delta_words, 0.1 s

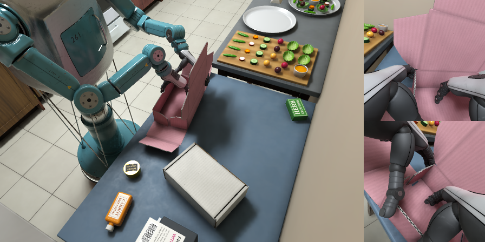R -69 759 753, -21 98 5, 95 22 -22, 96, tips 16 -8 122, 21 106 124, 4 115 123. L -15 731 795, -28 64 -72, -96 -16 23, 96, tips 15 36 106, 22 -129 107, 4 -130 108. Base. Camera 790, -4 78 62, 100 5 0

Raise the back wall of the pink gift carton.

R left 7 down 12 near 2 tipaway 1 tipleft 3 close 9t501501501i500500500m500478504 L left 1 up 1 near 1 cw 1 tipright 1t500500500i502505503m500500500 B500500500
